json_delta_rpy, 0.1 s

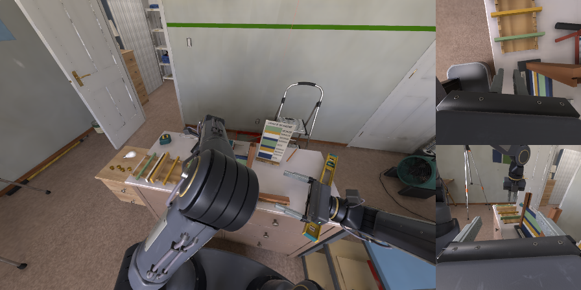R 338 -143 311, 29 95 -7, 94 -27 18, 110. L 464 185 238, 8 32 -95, 98 -21 1, 19. Base. Camera 53 15 739, 72 15 -68, 20 -98 0

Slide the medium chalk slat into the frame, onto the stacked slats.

{"left": {"position": {"x": 1.6, "y": 25.9, "z": -10.3}, "rotation": {"roll": 0.2, "pitch": -0.2, "yaw": -5.6}}}
